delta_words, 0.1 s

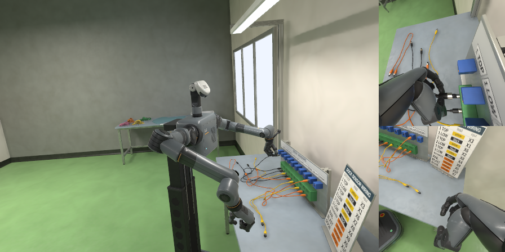R 159 655 899, -26 91 32, 95 31 -10, 12, tips 18 26 107, 26 66 109, 6 44 75, -13 40 67. L 608 681 1735, 38 83 -42, 36 -55 -76, 0, tips 15 -34 108, 25 -56 109, 6 -45 63, -14 -43 57. Base. Camera 849, -2 22 98, 100 9 0

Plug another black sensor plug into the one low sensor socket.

R open 1t500500500i500500500m500500499r500500501 L right 3 away 1t503494498i499506497m500500500r500501500 B500500500
